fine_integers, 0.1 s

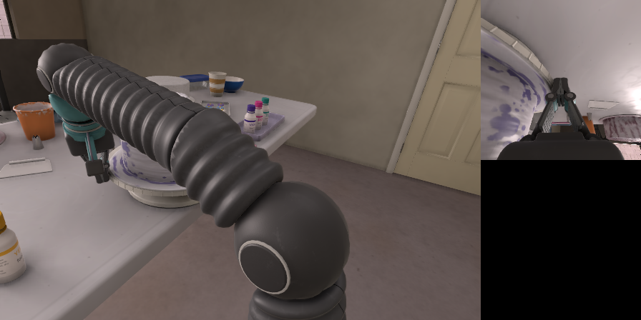R 332 -451 71, -2 -36 -93, 97 21 -10, 0. Camera 232 111 375, -30 -85 -44, -95 29 8
33249,-45124,7111,18005,22761,-4388,0

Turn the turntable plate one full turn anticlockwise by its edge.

30939,-41148,7202,16462,23839,-3939,32
